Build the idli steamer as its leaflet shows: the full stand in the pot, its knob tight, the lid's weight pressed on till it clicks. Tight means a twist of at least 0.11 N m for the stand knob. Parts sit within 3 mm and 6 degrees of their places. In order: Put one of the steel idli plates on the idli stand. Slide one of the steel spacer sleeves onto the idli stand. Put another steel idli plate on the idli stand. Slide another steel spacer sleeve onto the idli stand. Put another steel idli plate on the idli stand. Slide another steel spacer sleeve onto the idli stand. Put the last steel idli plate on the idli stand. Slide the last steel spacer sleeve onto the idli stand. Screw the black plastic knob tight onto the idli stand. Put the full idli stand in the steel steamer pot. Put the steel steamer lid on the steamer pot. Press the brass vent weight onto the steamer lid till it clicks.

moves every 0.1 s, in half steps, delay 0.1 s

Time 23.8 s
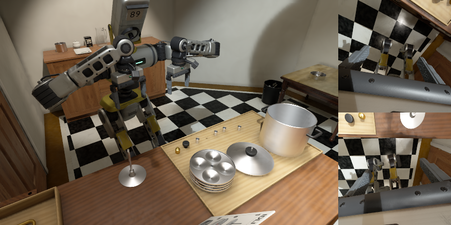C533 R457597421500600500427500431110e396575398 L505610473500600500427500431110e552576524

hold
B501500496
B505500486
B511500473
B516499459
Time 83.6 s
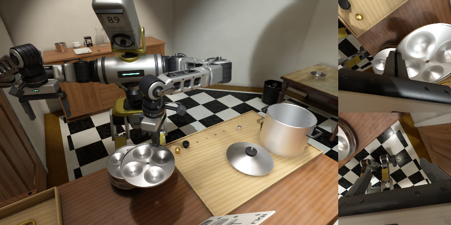C533 R389597397500600500401500486110e332571430 L480615379500600501474501404004e538567421

L453518498
L479518497
hold
L500500500
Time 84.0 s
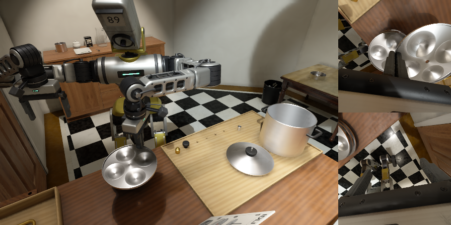C533 R389598397500600500401500486110e332571430 L468617379500600501474501404004e529568417

hold
L499500506
L491500533497498499500
L482500563496498501500
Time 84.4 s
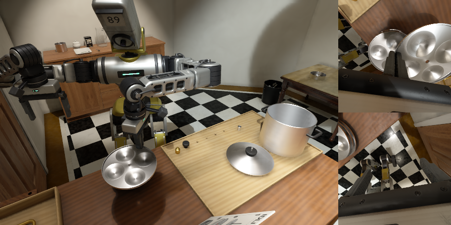C533 R389597397500600500401500486110e332571430 L468617380500600500474500403004e529568417

L475500582494498502500e517486511
L476502586496496501500e514484510
L481506573e506488506
L486508551498498501500
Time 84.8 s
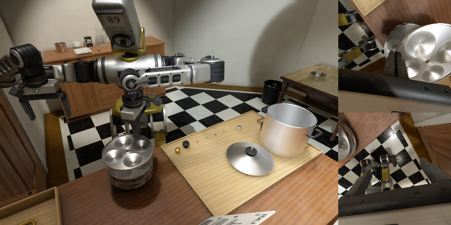C533 R389597397500600500401500486110e332571430 L463618397500600496476496403004e532565419

L492514527
L496518512
L498518504
L498516501
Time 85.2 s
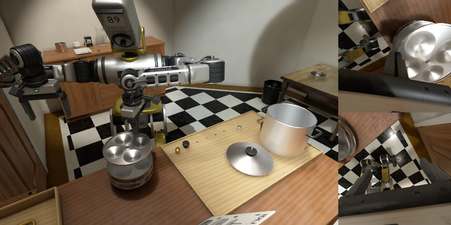C533 R389597397500600500401500486110e332571430 L461621402499600496477496403004e532566419

L500516500
L502516499
hold
L500502500498500501500
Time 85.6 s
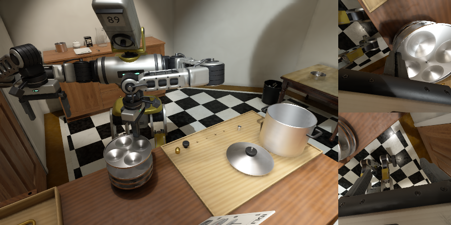C533 R389597397500600500401500486110e332571430 L461625402499600496477496403004e532567419

hold
hold
L500520500
L500540500
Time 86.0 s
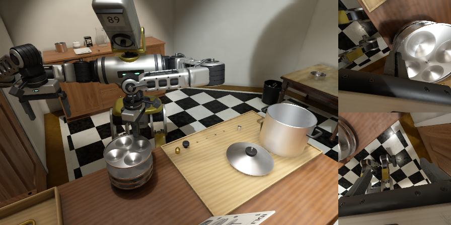C533 R389597397500600500401500486110e332571430 L461625402499600495477495403004e533568419

L500538500
L500522500500500500515
hold
L500502500
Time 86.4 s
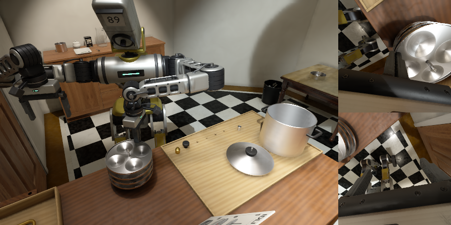C533 R389597397500600500401500486110e332571430 L461632402499600496477496403017e533571418

hold
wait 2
L528470496500500500513
L560444493500502500500
L589446503
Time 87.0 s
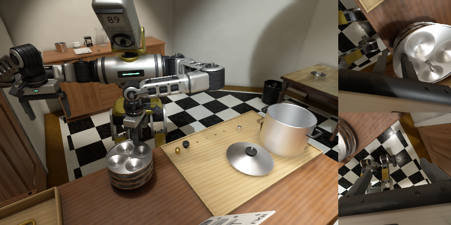C533 R389598397500600500401500486110e332571430 L463630402499600496477496403032e535571419

L607466520502504499500e590490563
L616486533e597500577
L615504543502504499500e598514589
L614518549502504499500e588526595
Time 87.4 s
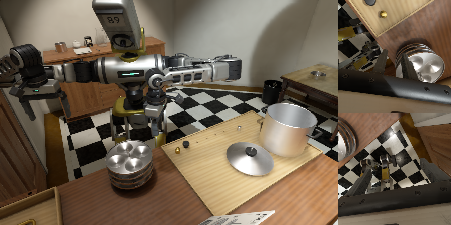C533 R389598397500600500401500486110e332571430 L485621405499600496475496403032e553568432

L613526550503504498500e582534604
L612528553503504498500e573534617
L612530553
L611530551502504499500
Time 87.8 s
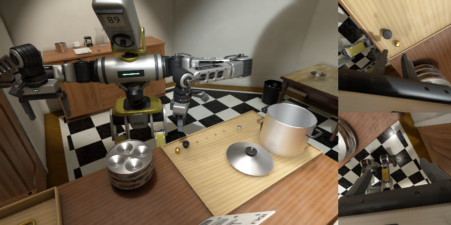C533 R389597397500600500401500486110e332571430 L506625415499600497472497404032e571575455

L611530551
L609530552502504499500
L609528552502504499500
L611528551503504498500
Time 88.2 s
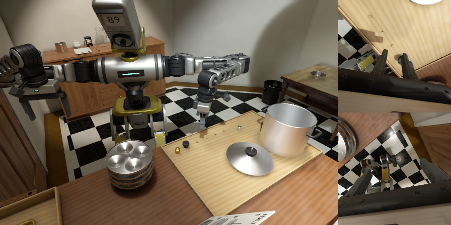C533 R389597397500600500401500486110e332571430 L533632427499600497469497405032e578583485

L611528551e480524610
L611530551502502499500e475524596
L611528551502504499500
L608528550
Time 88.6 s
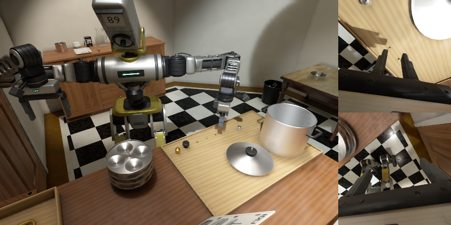C533 R389598397500600500401500486110e332571430 L556638438499600499467498406032e575588509

L600526546501504497500
L582520536e483506533
L560514525501502497500e491506518
L531508513e496502508
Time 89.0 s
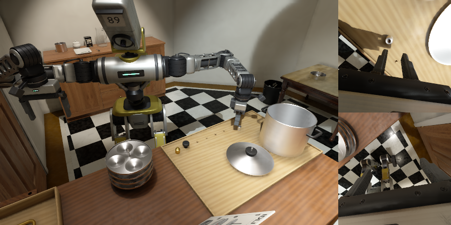C533 R389597397500600500401500486110e332571430 L577644448499600499465499406032e570589520

Le498504501
hold
hold
L502518499
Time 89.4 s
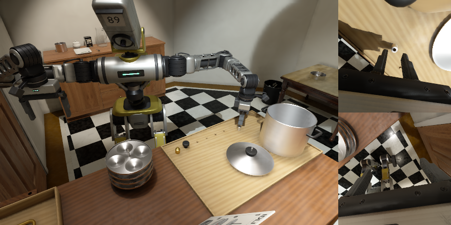C533 R389597397500600500401500486110e332571430 L581645450500600500464500407032e569590521

L500536500
L501540502
L501534502
L500526500
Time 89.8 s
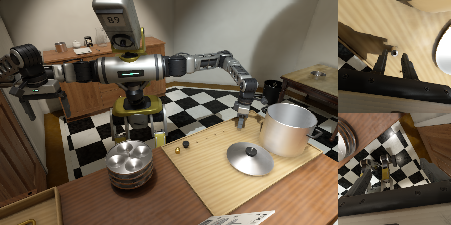C533 R389597397500600500401500486110e332571430 L581650450500600500464500407032e569589521

L500518500
L500508500
hold
hold
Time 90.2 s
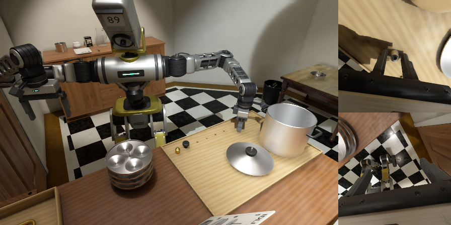C533 R389597397500600500401500486110e332571430 L582655450500600500464500407032e570589521

L500500500500500500468
hold
hold
hold
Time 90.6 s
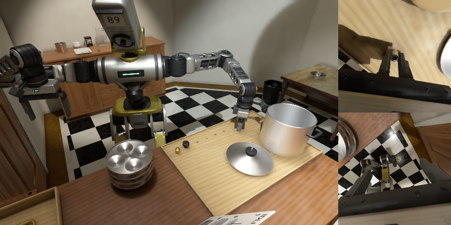C533 R389597397500600500401500486110e332571430 L582655450500600500464500407017e570589521

L499492498
L499480498
L500478500
hold
hold
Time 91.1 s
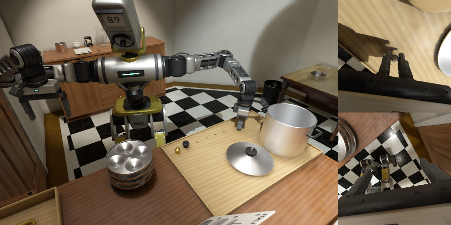C533 R389597397500600500401500486110e332571430 L581652450500600500464500407017e569589521

L500500500
hold
L484488491
L457472476
L426460458
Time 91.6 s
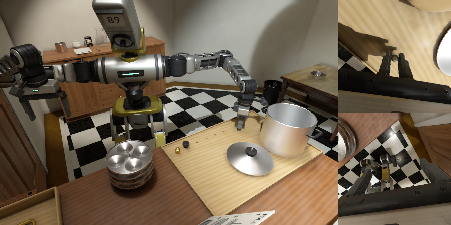C533 R389597397500600500401500486110e332571430 L580651450500600500464500407017e570589521

L401458446e524498443
L387460439e530496422
L386464437e530488405
L386466437
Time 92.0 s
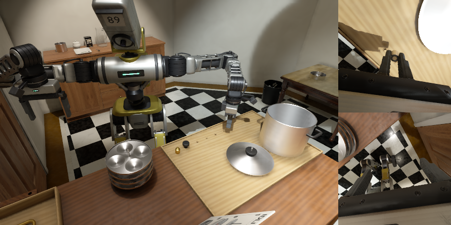C533 R389597397500600500401500486110e332571430 L561642439501600500464500407017e574588509

L385464435
L383464436
L383464436
L385464435e475460358
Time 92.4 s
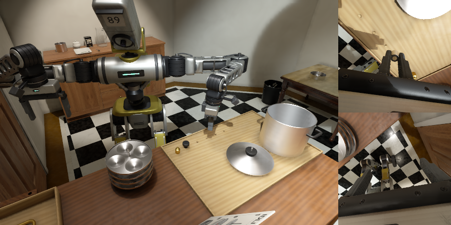C533 R389597397500600500401500486110e332571430 L539635427501600500464500407017e578583483

L385464435
L386464434
L383466434
L385466435
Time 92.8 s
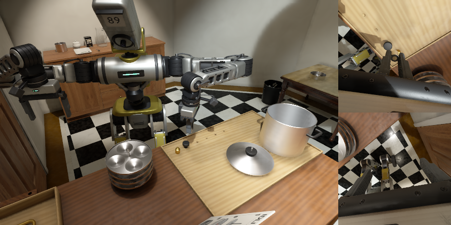C533 R389597397500600500401500486110e332572430 L515628413501600500464501407017e570574453

L385464435e409464400
L385464435e401462413
L383466434
L386470434
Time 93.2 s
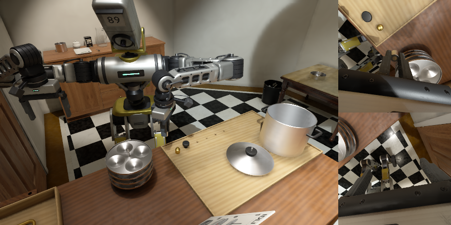C533 R389597397500600500401500486110e332571430 L487619398501600500464501407017e550567430

L387474436
L405490444
L431510457
L461518473
